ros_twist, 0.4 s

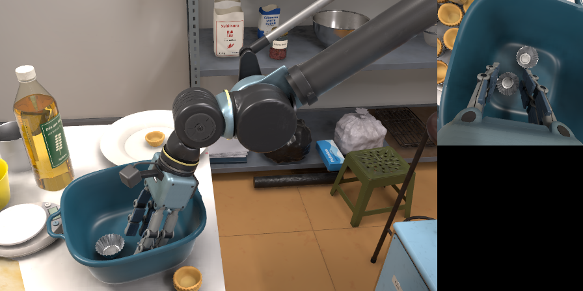R 185 787 47, -13 40 -91, 95 31 0, 51. Camera -347 705 621, 81 -8 -58, -9 -100 0

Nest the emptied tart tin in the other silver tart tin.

twist: {linear: {x: 0.009, y: 0.054, z: 0.082}, angular: {x: 0.00, y: -0.02, z: -0.02}}
gripper: {position: 0.048}
